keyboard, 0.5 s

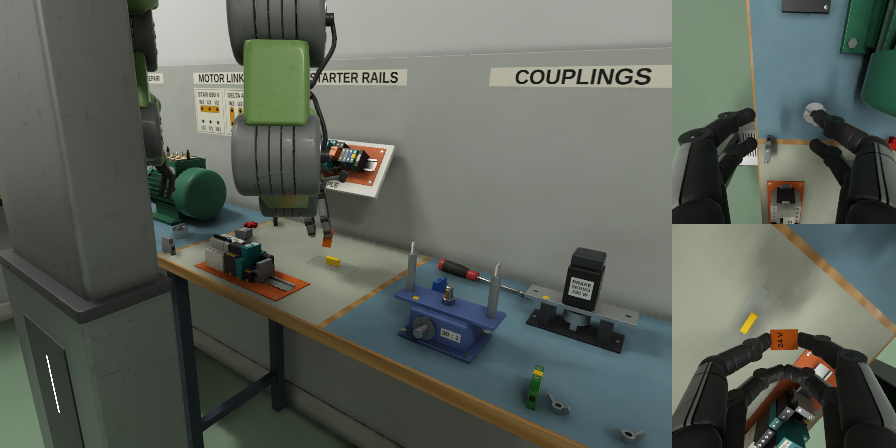R -33 327 967, 19 98 -4, 1 -5 -100, 21, tips 19 -18 146, 18 19 147, -18 4 141, -18 -5 141. L -525 300 1200, 0 100 0, 62 0 79, 61, tips 19 38 147, 18 -39 147, -18 -39 147, -18 38 147. Base. Camera 439, 0 30 95, 100 -1 0

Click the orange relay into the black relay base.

R> a94 r11 s14 e28 l7 x15
